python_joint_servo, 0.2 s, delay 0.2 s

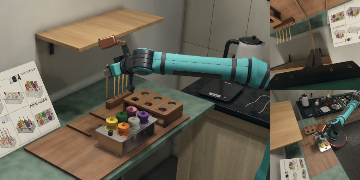R joints -45 -9 100 -49 46 59, 606 382 1166, 87 11 -48, -13 99 0, 4. Camera -777 1282 1885, 72 -54 -43, -58 -81 4
arm.servo_j([-0.794, -0.161, 1.738, -0.847, 0.803, 1.022])
arm.gripper.move(0.004)

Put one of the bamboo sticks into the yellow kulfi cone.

arm.servo_j([-1.011, -0.206, 1.802, -0.966, 0.970, 1.217])
arm.gripper.move(0.000)
